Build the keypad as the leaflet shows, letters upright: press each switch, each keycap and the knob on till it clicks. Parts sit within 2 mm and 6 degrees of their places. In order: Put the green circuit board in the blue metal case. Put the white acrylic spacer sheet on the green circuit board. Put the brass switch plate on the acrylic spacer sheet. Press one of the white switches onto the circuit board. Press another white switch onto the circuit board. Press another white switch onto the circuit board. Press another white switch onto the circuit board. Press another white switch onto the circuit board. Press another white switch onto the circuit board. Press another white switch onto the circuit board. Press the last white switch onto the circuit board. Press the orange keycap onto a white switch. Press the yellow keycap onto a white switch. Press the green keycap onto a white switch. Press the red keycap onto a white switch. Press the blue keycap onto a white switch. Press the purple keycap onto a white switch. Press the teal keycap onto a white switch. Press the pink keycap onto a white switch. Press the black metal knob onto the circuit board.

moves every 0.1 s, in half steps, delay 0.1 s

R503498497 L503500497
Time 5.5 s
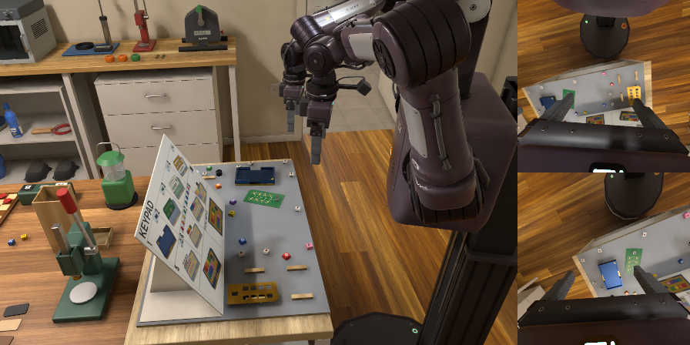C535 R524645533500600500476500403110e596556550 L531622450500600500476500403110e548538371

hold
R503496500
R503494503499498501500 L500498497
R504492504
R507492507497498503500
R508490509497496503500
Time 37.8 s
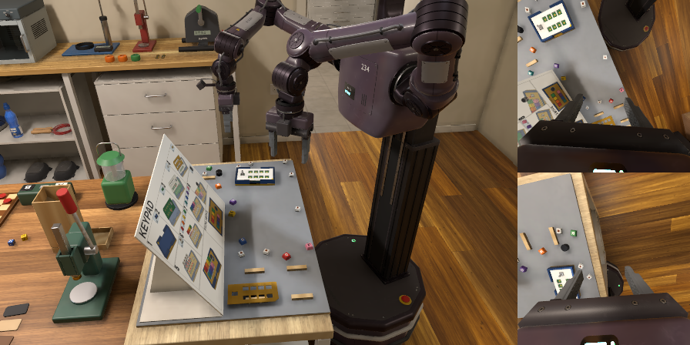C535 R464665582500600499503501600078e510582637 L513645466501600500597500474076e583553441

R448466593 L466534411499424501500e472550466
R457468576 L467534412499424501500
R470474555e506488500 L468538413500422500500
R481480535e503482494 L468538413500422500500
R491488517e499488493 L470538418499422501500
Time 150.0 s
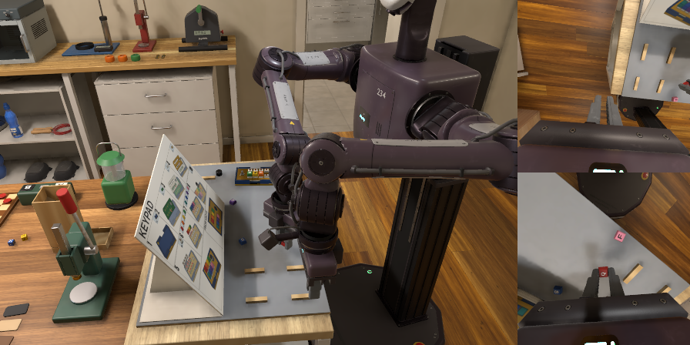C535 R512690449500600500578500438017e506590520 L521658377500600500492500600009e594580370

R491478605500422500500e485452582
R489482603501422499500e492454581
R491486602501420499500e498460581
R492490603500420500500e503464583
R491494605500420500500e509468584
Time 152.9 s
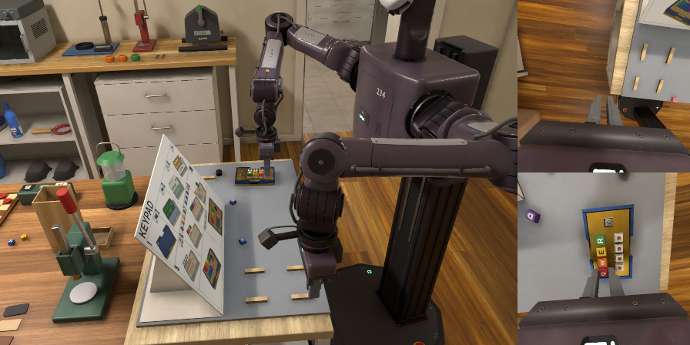C535 R503692531500600500503500600017e517591596 L521658377500600500492500600009e594580370

R501512501e496516501
R501512501
R501518501
R500516503500500500500
hold
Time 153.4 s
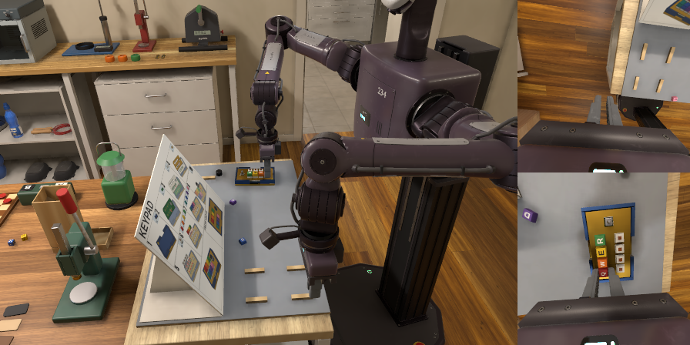C535 R503693531499600500503500600017e516593596 L522658377500600500492500600009e594580370

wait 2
R500508503500500500510
R500502503500500500505
R500500503
hold
R504500501
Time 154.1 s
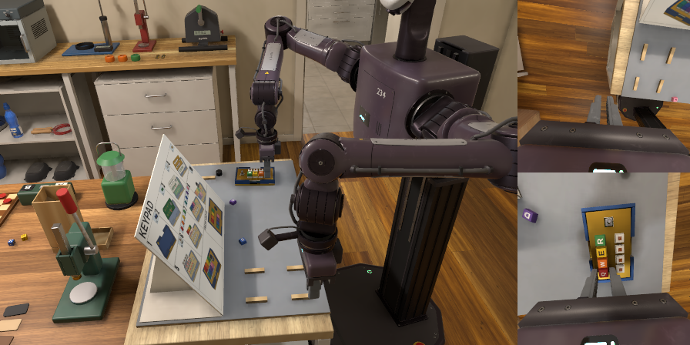C535 R502693531500600500503500600023e517593596 L521658377500600500492500600009e594580370

hold
hold
hold
hold
hold
R501482501
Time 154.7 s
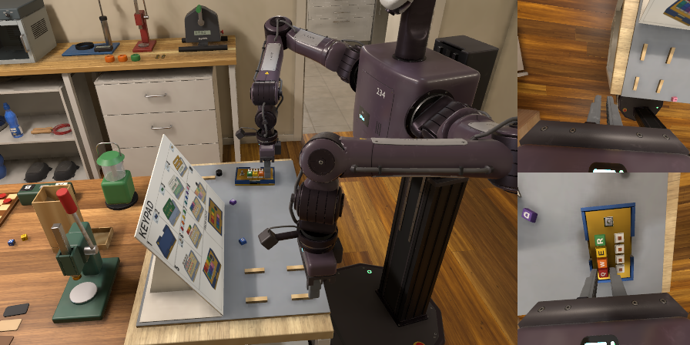C535 R503693531500600500503500600022e517593596 L521658377500600500492500600009e594580370

R500466494500498500504
R493464470500492500500
R485468439500486500500
R478476412500482500500
R474484394500478500500e449476396
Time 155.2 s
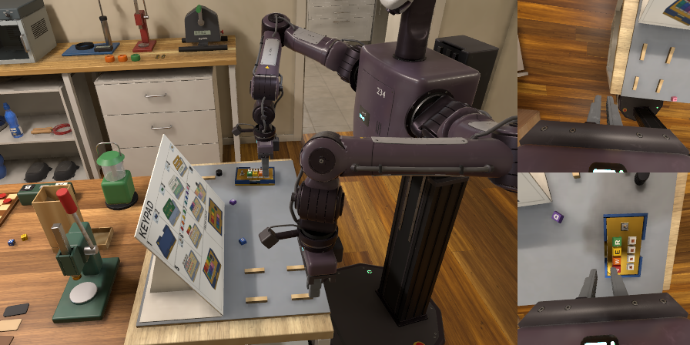C535 R499685518500600500493500600026e510588586 L521658377500600500492500600009e594580370

R473488389500476500500e456480386
R473492389500476500500e464490387
R473494389499476501500e474498388
R473498389499476501500e483502388
R473502389497476500500e491508388
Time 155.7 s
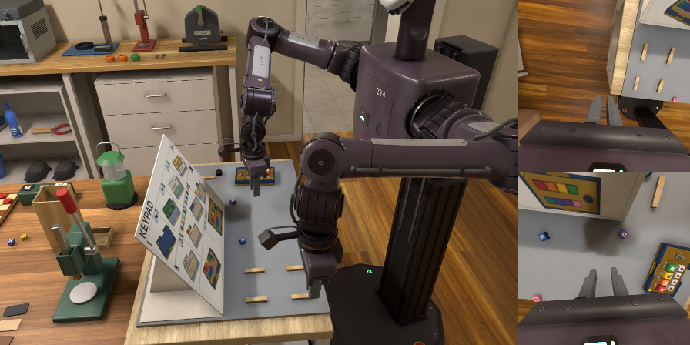C535 R491683487500600501470499595026e502585554 L521658377500600500492500600009e594580370

R471504391497476500500e501508387
R474506399500478500500
R478508412499480501500
R484512432499484501500
R489514455499490501500
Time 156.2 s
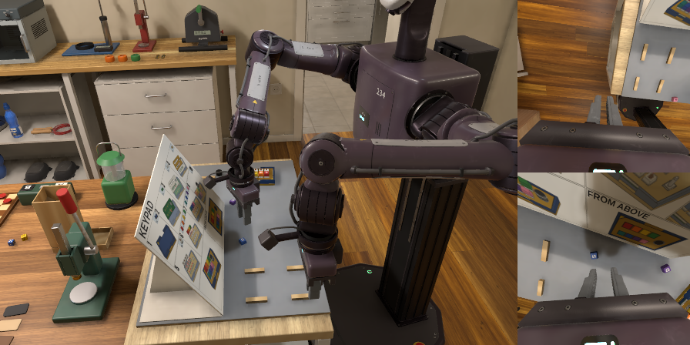C535 R484686460500600501452500588026e504588527 L521658377500600500491500600009e594580370

R493510479499494501500
R497506494
R500504500
hold
hold
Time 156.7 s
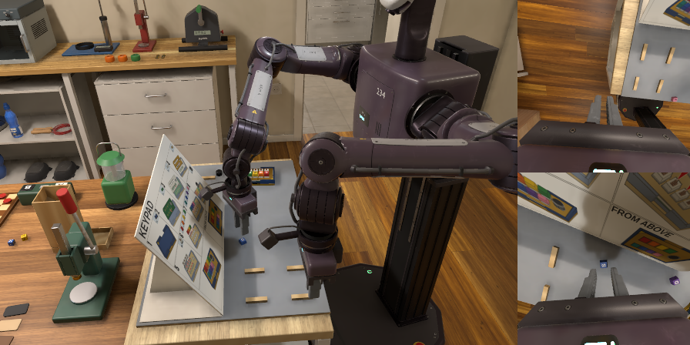C535 R483688456500600500449500586026e505590523 L521658377500600500492500600009e594580370

hold
R501520504
R500544503500502500500
R501550501
R501542501
R503526503
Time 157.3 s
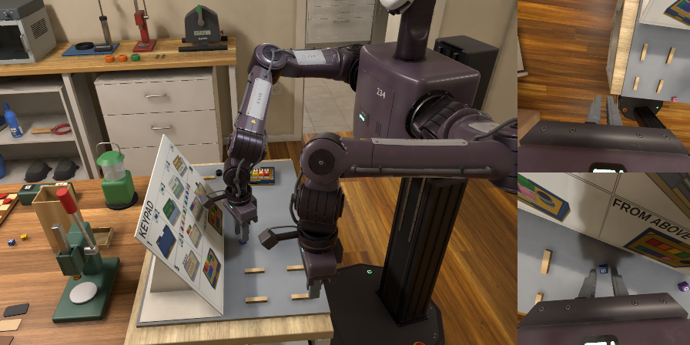C535 R483697456500600500450500587026e505596521 L521658377500600500492500600009e594580370

R503512503
hold
R500500503
R500500503499500501474
hold
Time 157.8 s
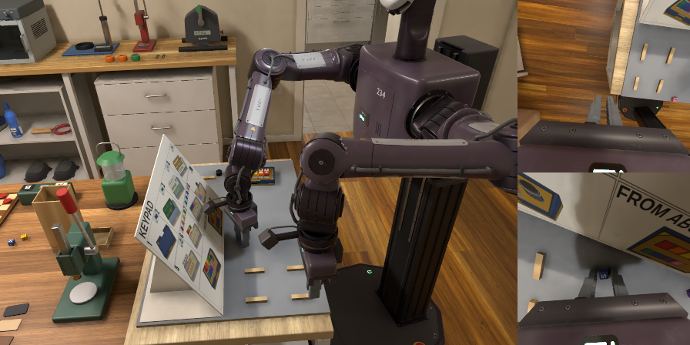C535 R483700456500600500450500587026e504597521 L521658377500600500492500600009e594580370

hold
hold
hold
hold
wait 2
R503480506
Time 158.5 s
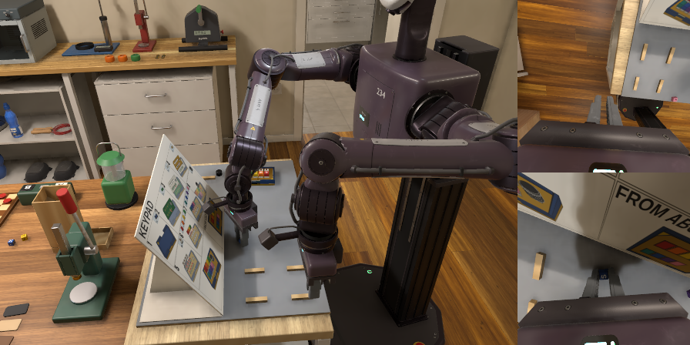C535 R483700456500600500450500587017e504597521 L521658377500600500492500600009e594580370

R504462513500502500500
R508454537500508500500
R513454568500512500500
R517460598500518500500
R520468618501522499500e489474612
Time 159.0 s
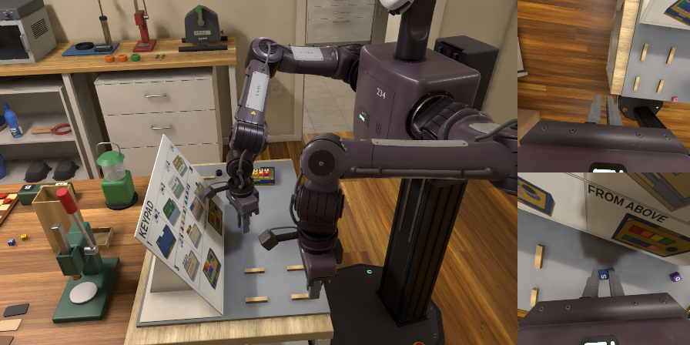C535 R485689470499600500458500591017e501589537 L521658377500600500492500600009e594580370

R523476626500524497500e499478616
R524484628500524497500e507488619
R524490628501524499500e517494618
R523494629501524499500e529498618
R523498629500524500500e540504618
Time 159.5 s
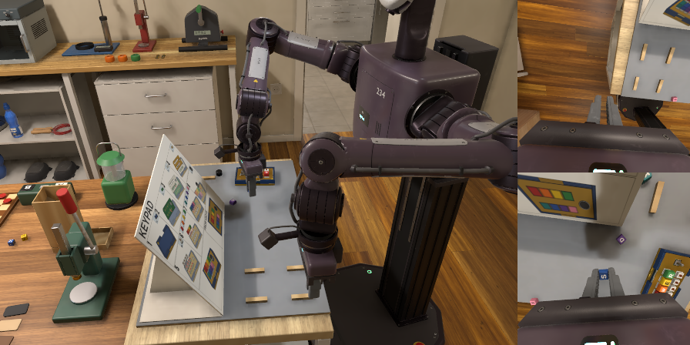C535 R491685501500600500478500598017e505586572 L521658377500600500492500600009e594580370

R523500626500524500500
R523506618501522499500
R519510605501520499500
R515512581500516500500
R511514557501510501500
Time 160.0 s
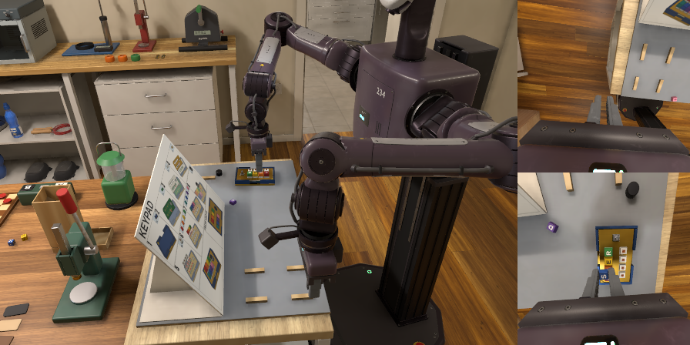C535 R496686533500600499499501600017e521591600 L521658377500600500492500600009e594580370

R507512533503506500500
R503508511
R500504503
R501500501
hold
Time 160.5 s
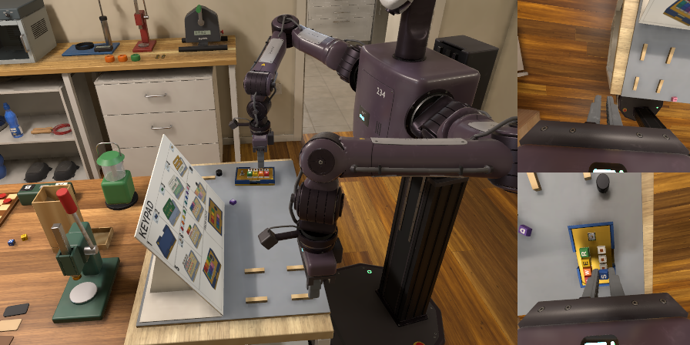C535 R497689539500600500503500600017e523593603 L521658377500600500492500600009e594580370

hold
hold
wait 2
R501498499
hold
hold
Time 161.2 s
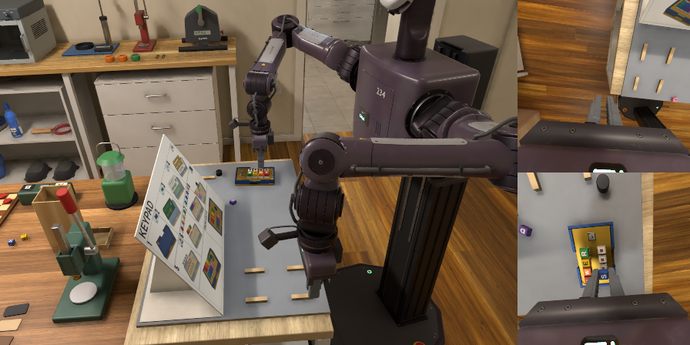C535 R497689539500600500503500600017e523593603 L521658377500600500492500600009e594580370

R501500501
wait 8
R500508500
R499516501
R500516503
R501512501e494498494
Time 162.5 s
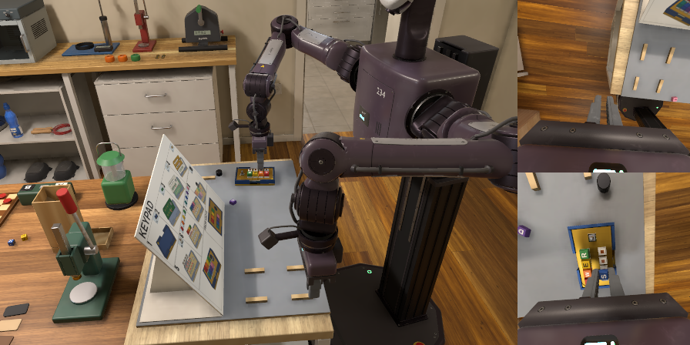C535 R497691539500600500503500600017e522594602 L521658377500600500492500600009e594580370

R501512501e494496494
R501512501
R501512501
R501516501e496514501
R501516501
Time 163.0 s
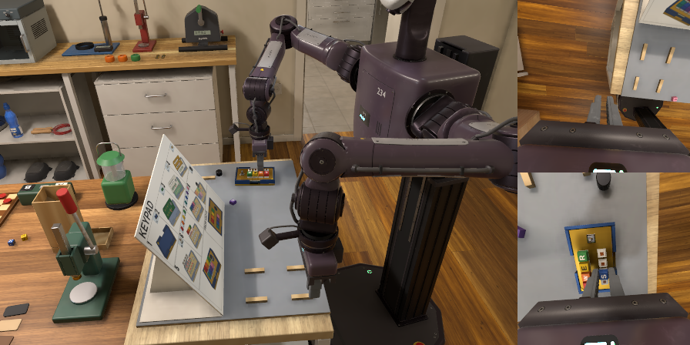C535 R497693539500600500503500600017e521594602 L522658377500600500492500600009e594580370

hold
hold
R501508501499500499510
R501500501499500499505
hold
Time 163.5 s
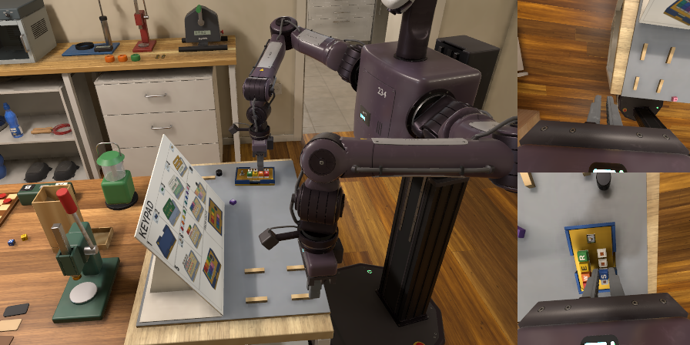C535 R497693539500600500503500600017e521595602 L521658377500600500492500600009e594580370

R501500501
hold
hold
hold
R501482501
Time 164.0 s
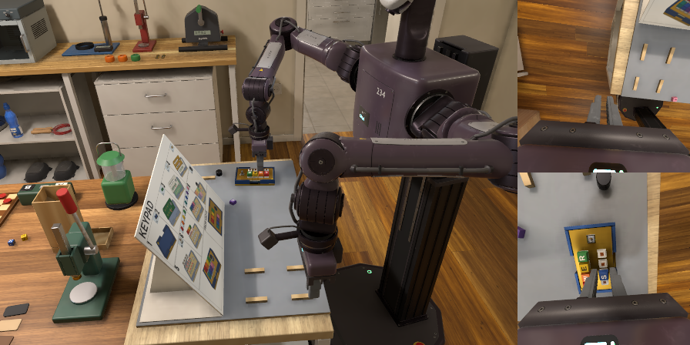C535 R497693539500600500503500600022e521595602 L521658377500600500491500600009e594580370

R500466497500496503504
R489460477500482500500
R475462455500466500500
R460472433500452500500
R451482419500440500500e444468412
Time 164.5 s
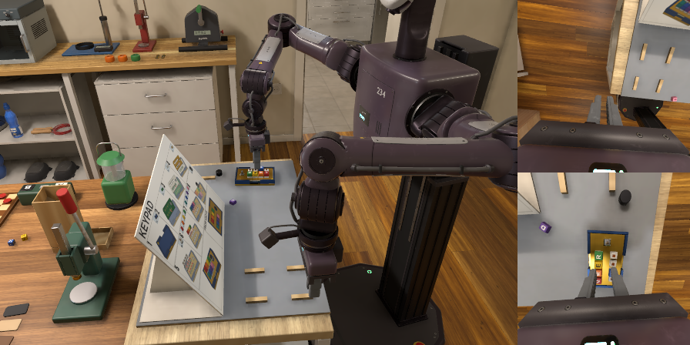C535 R491684530500600500479500598026e516590594 L521658377500600500492500600009e594580370

R450492412500436500500
R450498412500436500500
R454504419499440501500
R458508432499448501500
R469514449499460501500
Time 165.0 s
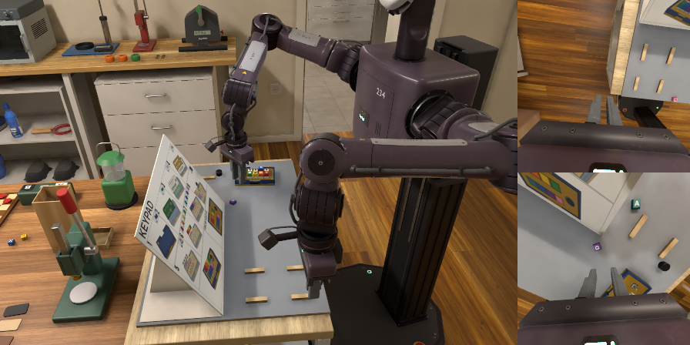C535 R477684506500600500429500570026e504586569 L521658377500600500492500600009e594580370

R478516466499472501500
R489514483499486501500
R497508497500496500500
R501502501
hold
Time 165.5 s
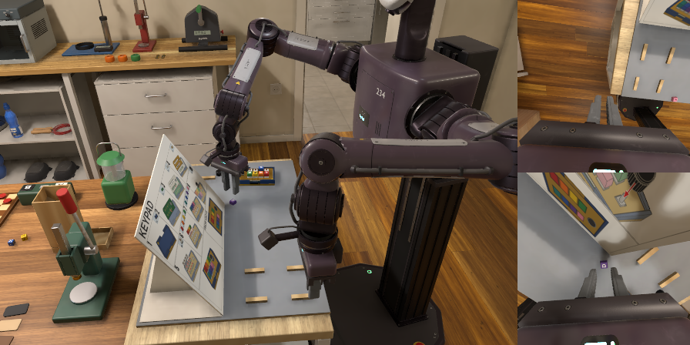C535 R474688501500600500420500560026e502587563 L521658377500600500492500600009e594580370

R501500501499500501500
hold
hold
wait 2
R501498504
hold
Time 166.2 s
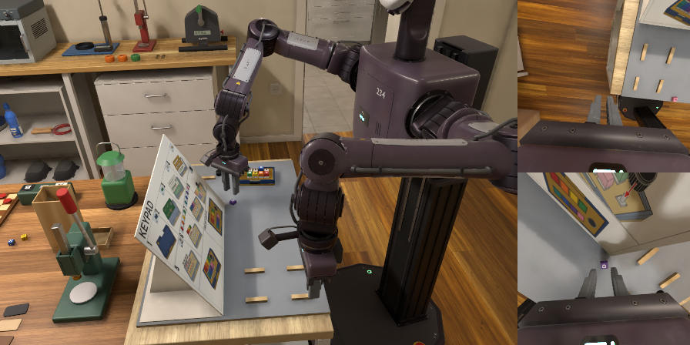C535 R474688501500600500420500560026e502587563 L521658377500600500492500600009e594580370

hold
R503500503
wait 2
R501522501
R500544500
R500550500e492522480
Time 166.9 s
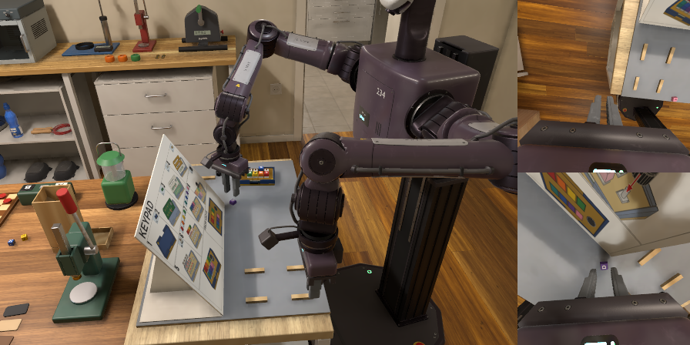C535 R474693501500600500420500559026e501590562 L521658377500600500492500600009e594580370

R500544503
R501528501
R503512503
hold
hold
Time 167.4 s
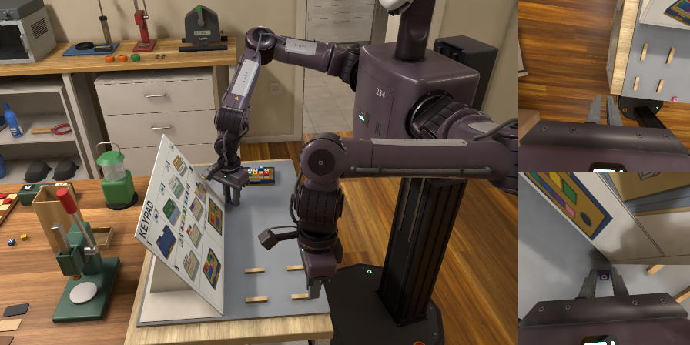C535 R474700501500600500420500560026e501592560 L521658377500600500492500600009e594580370

R500498503500500500474
hold
R501500501
hold
hold
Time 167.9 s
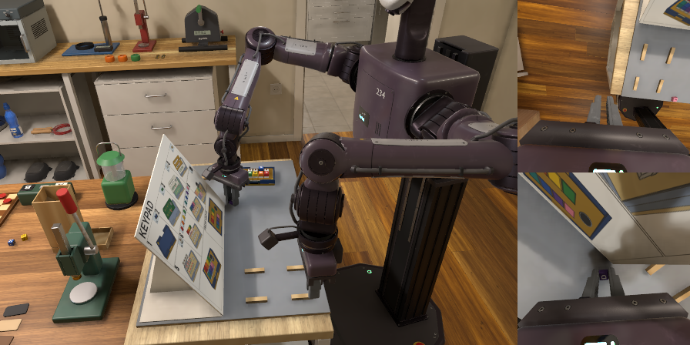C535 R474700501500600500420500560017e501592560 L521658377500600500492500600009e594580370

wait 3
R503482503
R504466507500504500500
R511452523500516500500
R521446541500528500500
R530452565500546500500
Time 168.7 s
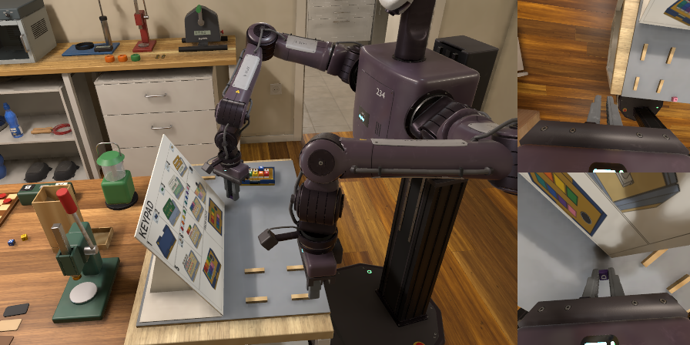C535 R476690505499600500427500569017e503588568 L521658377500600500492500600009e594580370

R539464585500560500500
R543476592499564499500
R546488592499564499500e546506587
R543498587501562499500
R537506575501554499500
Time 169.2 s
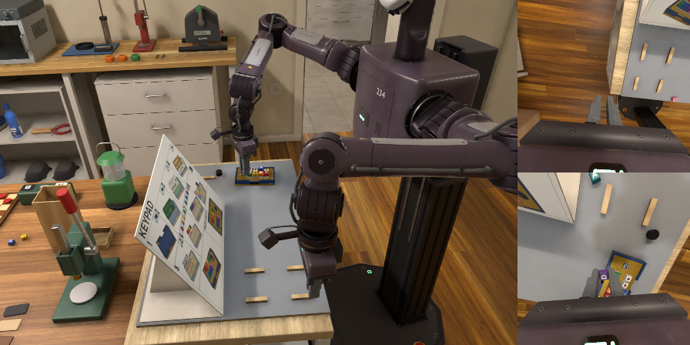C535 R486684527499600499473501596017e515589593 L521658377500600500492500600009e594580370

R529514558501542499500
R519516540500528500500
R511514523500516500500
R506510509
hold
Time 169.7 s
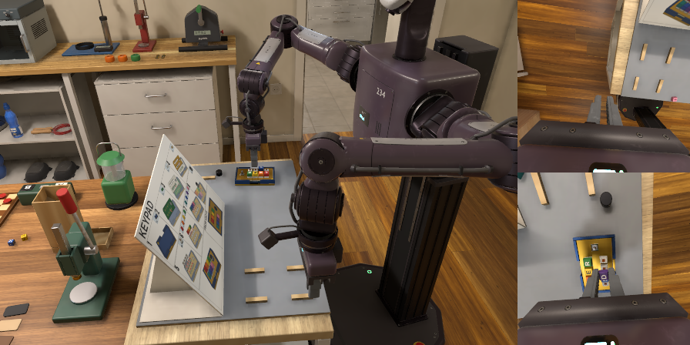C535 R492688539500600499503501600017e522593602 L521658377500600500492500600009e594580370

R501500501
hold
hold
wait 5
R501500499
hold
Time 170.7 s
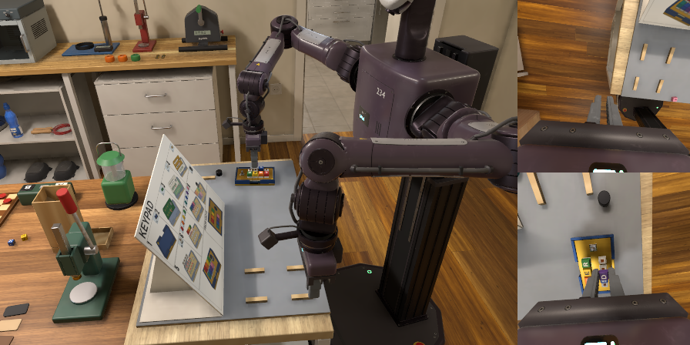C535 R492688539500600500503500600017e522593602 L521658377500600500492500600009e594580370

hold
R501498501
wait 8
R501508501
R501516501
R501516499
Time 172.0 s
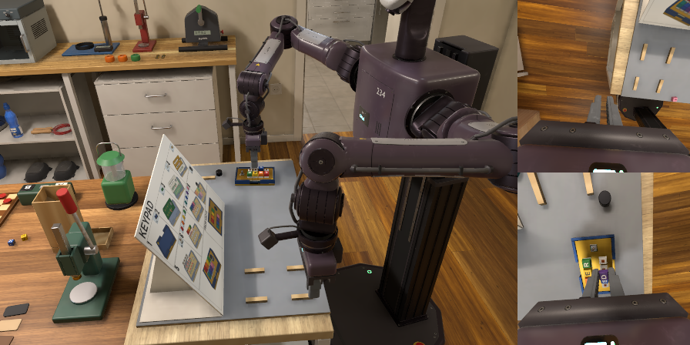C535 R492690539500600500503500600017e521594601 L521658377500600500492500600009e594580370

R501514499
R501512501
R501510501
R501512501
R501516501
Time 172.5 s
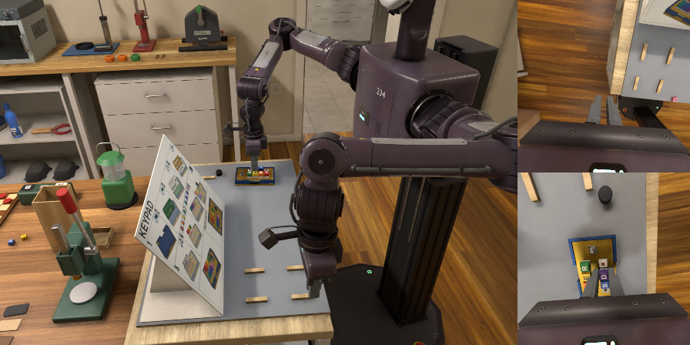C535 R492693539500600500503500600017e520595601 L521658377500600500492500600009e594580370

R501516501
hold
hold
hold
R501508501500500500510
R501500501500500500505
